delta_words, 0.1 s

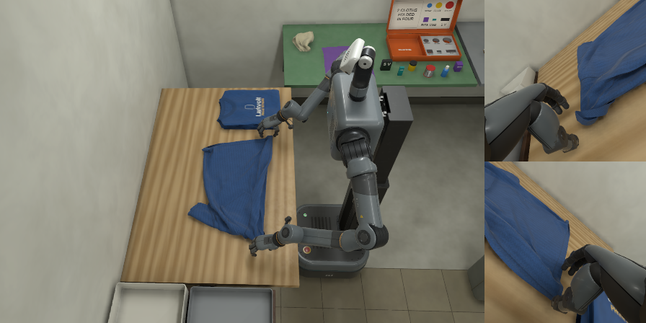R 62 1713 1396, -8 100 0, -100 -8 2, 52, tips 17 12 124, 27 81 124, 6 81 125, -16 81 121. L 11 1715 739, -8 100 0, 100 8 -2, 53, tips 17 -12 123, 27 -81 125, 6 -81 125, -16 -81 121. Base. Camera 1758, -4 81 58, 100 5 0

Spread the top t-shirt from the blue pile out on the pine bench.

R up 27 away 7 close 1t500500500i500500500m500501500r500501500 L left 1 up 22 near 11 open 1t500500500i500500500m500500499r500500500 B500500500
